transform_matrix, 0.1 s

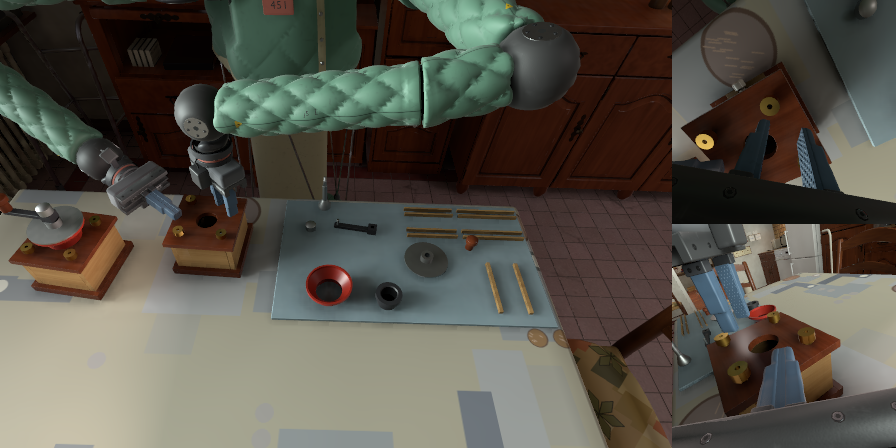R 465 -330 111, 73 66 -19, 67 -74 0, 0. L 489 -226 134, 0 0 -100, 87 49 0, 30. Base. Camera 1078 -175 716, -63 19 -75, 26 97 3
right matrix: 0.136 0.672 0.728 0.465 0.130 -0.740 0.660 -0.330 0.982 0.005 -0.187 0.111; gripper: 0.000
left matrix: -0.487 0.873 0.001 0.489 0.873 0.487 -0.003 -0.226 -0.003 -0.001 -1.000 0.134; gripper: 0.030
base: 0.000 0.000 0.000

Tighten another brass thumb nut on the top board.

right matrix: 0.166 0.673 0.721 0.464 0.150 -0.740 0.656 -0.333 0.975 0.000 -0.223 0.101
left matrix: -0.806 0.592 0.001 0.473 0.592 0.806 -0.002 -0.221 -0.002 -0.001 -1.000 0.135
